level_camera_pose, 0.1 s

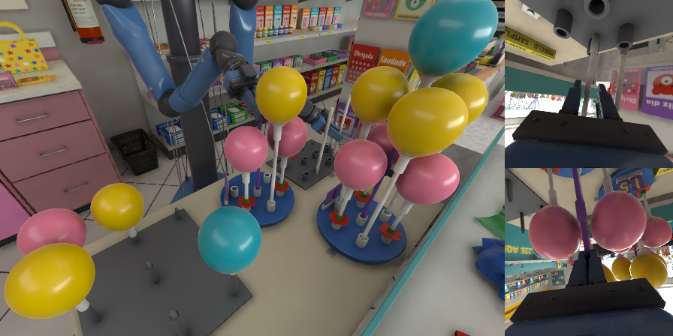R 24 244 538, 45 54 -71, 84 0 54, 9. L 337 440 773, 83 54 -12, 15 0 99, 30. Base. Camera 1314, 1 62 79, 100 -1 0
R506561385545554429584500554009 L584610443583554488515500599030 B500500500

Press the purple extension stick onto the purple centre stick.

R506565384544557430584501554000 L585610443583555488515500599030
